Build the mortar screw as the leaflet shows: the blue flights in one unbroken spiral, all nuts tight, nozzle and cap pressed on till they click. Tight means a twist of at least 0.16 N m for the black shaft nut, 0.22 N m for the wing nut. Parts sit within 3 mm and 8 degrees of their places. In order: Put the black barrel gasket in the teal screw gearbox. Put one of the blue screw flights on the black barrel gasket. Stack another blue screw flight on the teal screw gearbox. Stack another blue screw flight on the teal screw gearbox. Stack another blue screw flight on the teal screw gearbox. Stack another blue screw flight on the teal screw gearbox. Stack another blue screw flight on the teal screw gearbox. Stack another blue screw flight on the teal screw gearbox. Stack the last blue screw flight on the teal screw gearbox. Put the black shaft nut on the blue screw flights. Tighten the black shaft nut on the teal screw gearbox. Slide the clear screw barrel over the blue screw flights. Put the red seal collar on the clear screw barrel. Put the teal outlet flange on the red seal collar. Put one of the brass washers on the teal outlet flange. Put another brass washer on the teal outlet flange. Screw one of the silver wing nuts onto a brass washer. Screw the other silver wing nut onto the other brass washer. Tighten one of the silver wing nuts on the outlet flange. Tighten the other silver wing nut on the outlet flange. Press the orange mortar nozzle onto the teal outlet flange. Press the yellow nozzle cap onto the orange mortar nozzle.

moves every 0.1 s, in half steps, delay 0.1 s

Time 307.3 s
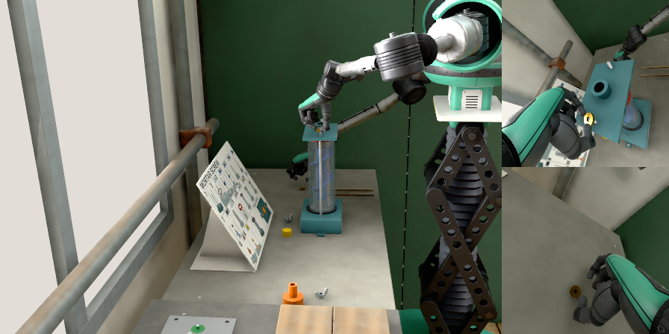C518 R537688767498600500412498547020t517523606i517572607m506543574r490540566l479539560e636601761 L546615670501600499561499421008t517470607i518438608m506455563r490458556l478458551e582546572

hold
L500498500
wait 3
L502498500
L504496501
L504494501
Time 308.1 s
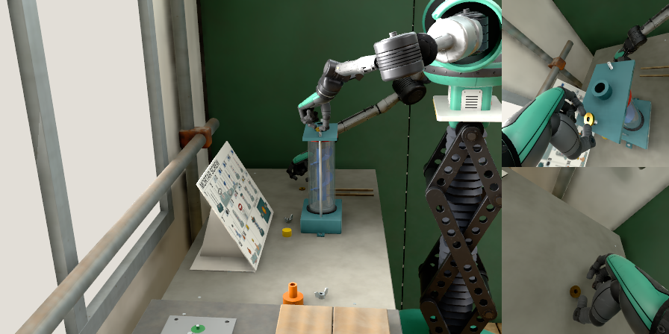C518 R537688767498600500412498547020t517523606i517572607m506543574r490540566l479539560e636602761 L546614670501600499561499421008t517470607i518438608m506455563r490458556l478458551e583546571

L502496501
L502502501
L500508502
L500510500
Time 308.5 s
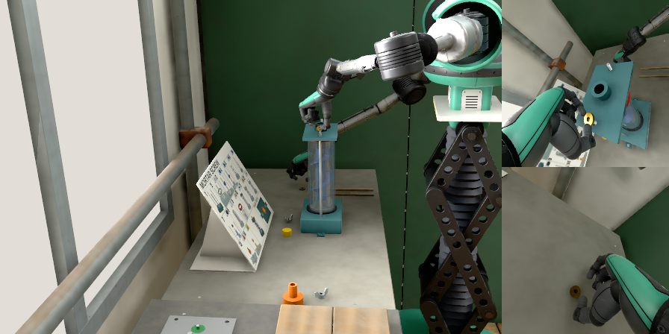C518 R537688767498600500412498547020t517523606i517572607m506543574r490540566l479539560e636601761 L547614670501600499561499421008t517470607i518438608m506455563r490458556l478458551e582546571

L500498500
hold
hold
hold
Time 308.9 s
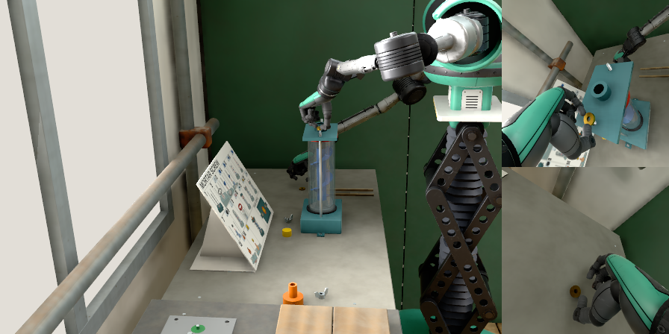C518 R537688767498600500412498547020t517523606i517572607m506543574r490540566l479539560e636602761 L547614671501600499561499421008t517470607i518438608m506455563r490458556l478458551e582546571

hold
hold
hold
L500496498
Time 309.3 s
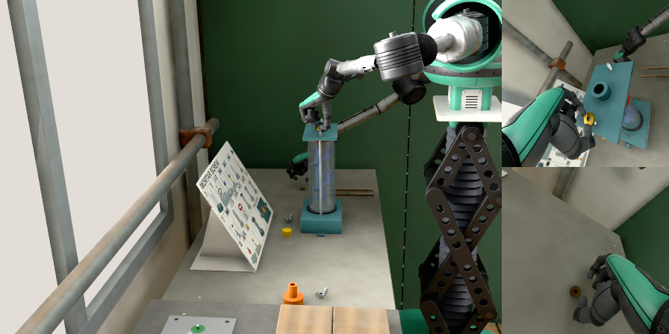C518 R537688767498600500412498547020t517523606i517572607m506543574r490540566l479539560e636602761 L547614670501600499561499421008t517470607i518438608m506455563r490458556l478458551e582546571

L498496499
L498496499
L498500499
L498504500
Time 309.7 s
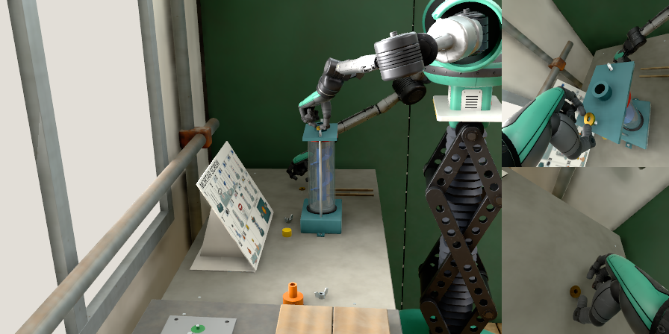C518 R537688767498600500412498547020t517523606i517572607m506543574r490540566l479539560e636602761 L546613670501600499561499421008t517470607i518438608m506455563r490458556l478458551e583545571

L500508500
L500510500
L500500500
hold
